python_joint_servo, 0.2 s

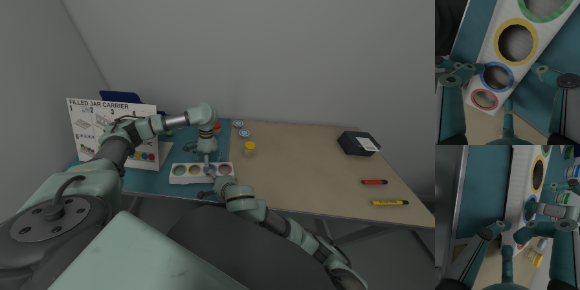R joints 36 2 -73 119 46 -106 109, 378 174 33, 46 52 -72, 83 3 55, 9, tips 0 -1 147, 16 10 108, -16 9 109. L joints 63 48 -68 103 127 -121 -1, 434 250 43, -21 -11 -97, 6 99 -12, 91, tips 0 54 147, 45 -27 147, -48 -25 146. Torso joints 347. Base. Head 26 46. Camera 97 37 583, 62 30 -72, 44 -90 0
right.servo_j([0.635, 0.032, -1.280, 2.069, 0.795, -1.850, 1.900])
right.gripper.move(0.009)
right.move_thumb(0.000, -0.001, 0.147)
right.move_index(0.016, 0.010, 0.108)
right.move_middle(-0.016, 0.009, 0.109)
left.servo_j([1.097, 0.840, -1.186, 1.794, 2.223, -2.107, -0.016])
left.gripper.move(0.091)
left.move_thumb(0.000, 0.054, 0.147)
left.move_index(0.045, -0.027, 0.147)
left.move_middle(-0.048, -0.025, 0.146)
torso.move(0.347)
base.move(0.000, 0.000, 0.000)
head.move(0.454, 0.801)

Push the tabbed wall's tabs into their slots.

right.servo_j([0.646, 0.026, -1.277, 2.041, 0.789, -1.823, 1.884])
right.move_middle(-0.016, 0.009, 0.108)
left.servo_j([1.092, 0.840, -1.190, 1.811, 2.224, -2.105, -0.017])
left.gripper.move(0.090)
left.move_thumb(0.000, 0.053, 0.147)
left.move_index(0.046, -0.026, 0.146)
left.move_middle(-0.046, -0.028, 0.147)
